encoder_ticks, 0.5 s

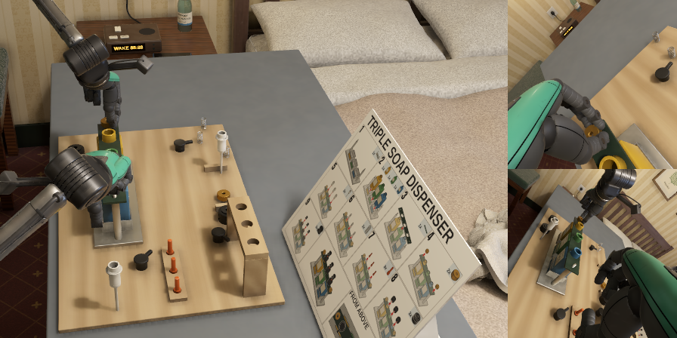R joints 65 72 -29 105 124 -78 -49, 477 -239 202, 13 26 -96, 17 94 28, 21, tips 16 21 106, 17 72 107, 6 43 75, -10 40 66, -22 39 59. L joints 144 22 -126 101 102 -98 143, 510 145 129, 1 0 -100, -20 -98 0, 8, tips 21 -32 124, 23 -50 124, 6 -60 124, -10 -40 58, -21 -40 53. Torso joints 168. Base. Camera 483 -1173 902, 20 80 -56, 98 -22 4
2793,2869,1719,3248,3456,1159,1490,21,16,21,106,17,72,107,6,43,75,-10,40,66,-22,39,59,3681,2294,617,3202,3208,938,3670,8,21,-32,124,23,-50,124,6,-60,124,-10,-40,58,-21,-40,53,168,0,0,2048

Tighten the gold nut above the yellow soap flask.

2796,2869,1719,3252,3455,1159,1496,22,16,21,106,17,72,107,6,43,75,-10,40,66,-22,39,59,3700,2571,657,3458,2910,1194,3135,0,16,-43,121,22,-45,123,6,-54,122,-10,-42,56,-21,-42,51,168,0,0,2048
